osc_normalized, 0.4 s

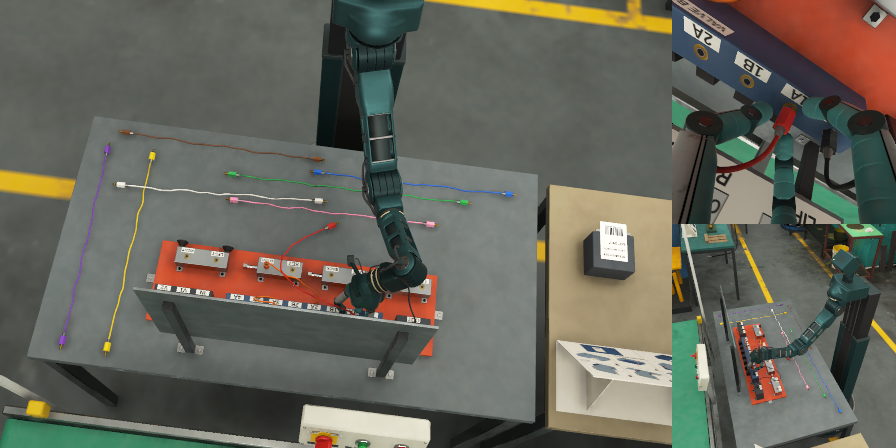R 645 12 101, 29 -19 -94, 9 98 -17, 30, tips 0 -21 153, 24 14 154, -18 11 152. Base. Camera 1162 -113 1927, -39 3 -92, -6 100 6

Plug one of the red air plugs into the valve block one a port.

[0.000, 0.000, 0.000, 0.000, 0.000, 0.000, 0.78, 0.000, 0.044, 0.001, -0.068, -0.037, -0.018, 0.023, -0.014, 0.001, 0.000, 0.000, 0.000]
